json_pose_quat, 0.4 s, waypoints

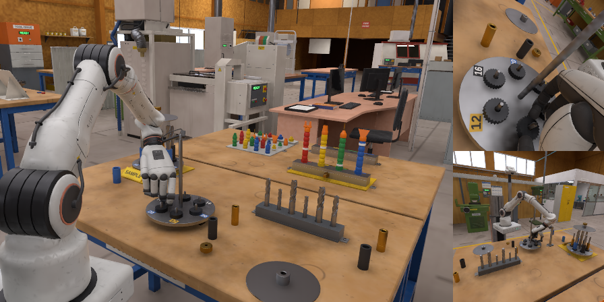R 598 35 29, 0 -1 -100, -77 -64 0, 18, tips 24 39 154, 24 93 156, 9 64 89, -14 61 79, -31 59 72. Base. Camera -402 -498 539, 91 30 -28, 32 -95 3
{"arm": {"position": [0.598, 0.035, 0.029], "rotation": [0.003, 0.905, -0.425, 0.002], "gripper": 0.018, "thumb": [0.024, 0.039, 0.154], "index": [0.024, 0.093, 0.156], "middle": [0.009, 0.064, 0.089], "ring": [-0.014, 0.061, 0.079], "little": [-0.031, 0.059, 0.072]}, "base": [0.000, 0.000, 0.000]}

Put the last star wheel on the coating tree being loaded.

{"arm": {"position": [0.597, 0.034, 0.031], "thumb": [0.024, 0.038, 0.154], "index": [0.024, 0.094, 0.156], "ring": [-0.015, 0.061, 0.079]}}
